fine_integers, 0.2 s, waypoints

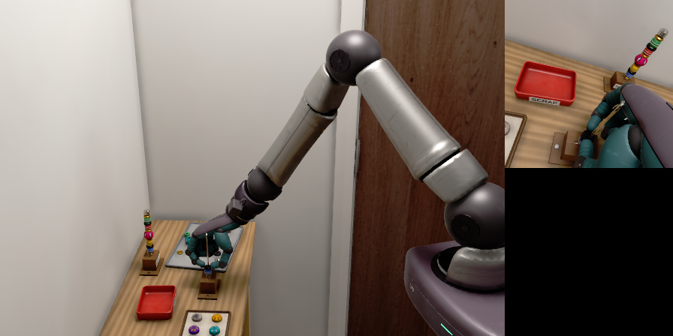R 462 -375 57, 15 23 -96, 83 -56 0, 5, tips 18 32 107, 18 59 108, 7 44 69, -10 41 61, -22 40 55. Base. Camera 654 788 829, -23 -88 -41, -97 26 -2
46208,-37466,5655,-26363,-14050,-3651,491,1774,3174,10700,1805,5941,10847,651,4390,6850,-1024,4065,6134,-2152,4031,5523,0,0,0

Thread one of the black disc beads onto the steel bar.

46193,-37490,5635,-26377,-14039,-3648,140,1753,3373,10569,1822,5616,10701,643,4393,6905,-1043,4088,6126,-2111,4026,5503,-3,2,0
